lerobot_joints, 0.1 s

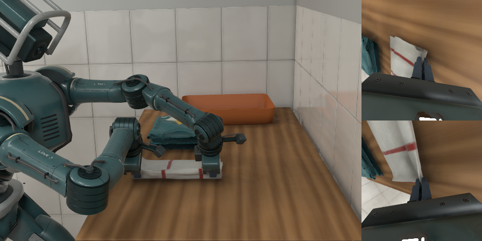R joints 73 32 -79 123 -101 64 -92, 342 39 26, 0 58 -82, 1 -82 -58, 3. L joints 96 -16 -118 36 93 -103 -134, 563 43 27, 3 58 -81, 0 -81 -58, 4. Torso joints 256. Base. Camera 588 -1308 564, -8 96 -27, 100 7 -3
{"right_j1.pos": 73.1, "right_j2.pos": 32.1, "right_j3.pos": -79.5, "right_j4.pos": 122.6, "right_j5.pos": -100.5, "right_j6.pos": 63.6, "right_j7.pos": -92.2, "right_grip.pos": 3, "left_j1.pos": 95.8, "left_j2.pos": -15.9, "left_j3.pos": -118.4, "left_j4.pos": 35.7, "left_j5.pos": 92.7, "left_j6.pos": -102.8, "left_j7.pos": -133.5, "left_grip.pos": 3, "t1.pos": 255.6, "forward.pos": 0.0, "left.pos": 0.0, "turn_left.pos": 0.0}

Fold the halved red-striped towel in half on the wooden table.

{"right_j1.pos": 72.3, "right_j2.pos": 34.0, "right_j3.pos": -79.1, "right_j4.pos": 123.7, "right_j5.pos": -100.3, "right_j6.pos": 62.5, "right_j7.pos": -93.2, "right_grip.pos": 0, "left_j1.pos": 95.3, "left_j2.pos": -17.7, "left_j3.pos": -118.8, "left_j4.pos": 33.9, "left_j5.pos": 92.0, "left_j6.pos": -103.2, "left_j7.pos": -134.0, "left_grip.pos": 0, "t1.pos": 255.5, "forward.pos": -0.1, "left.pos": 0.0, "turn_left.pos": 0.0}
